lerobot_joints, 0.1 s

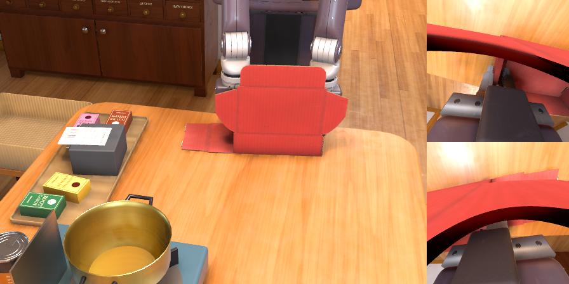R joints -11 50 33 78 0 19 7, 460 -113 46, 0 0 -100, 6 -100 0, 2. L joints -13 65 2 102 -4 9 21, 444 103 36, 2 0 -100, 8 -100 0, 23. Torso joints 752. Base. Camera 1646 -14 789, -82 -11 -56, -13 99 -1
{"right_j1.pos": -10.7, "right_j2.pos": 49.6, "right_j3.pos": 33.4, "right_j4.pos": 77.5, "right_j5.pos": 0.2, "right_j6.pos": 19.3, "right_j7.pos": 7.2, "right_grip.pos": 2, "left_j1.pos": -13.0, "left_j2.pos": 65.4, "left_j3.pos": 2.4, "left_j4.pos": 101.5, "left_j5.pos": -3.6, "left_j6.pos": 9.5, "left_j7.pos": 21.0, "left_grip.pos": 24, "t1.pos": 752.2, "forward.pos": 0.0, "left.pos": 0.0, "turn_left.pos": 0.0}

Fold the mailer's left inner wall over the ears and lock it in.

{"right_j1.pos": -10.6, "right_j2.pos": 49.7, "right_j3.pos": 33.3, "right_j4.pos": 77.5, "right_j5.pos": 0.4, "right_j6.pos": 19.5, "right_j7.pos": 6.9, "right_grip.pos": 0, "left_j1.pos": -17.5, "left_j2.pos": 67.3, "left_j3.pos": 4.5, "left_j4.pos": 95.2, "left_j5.pos": -30.0, "left_j6.pos": 18.5, "left_j7.pos": 50.1, "left_grip.pos": 13, "t1.pos": 751.3, "forward.pos": 0.0, "left.pos": -0.1, "turn_left.pos": 0.0}
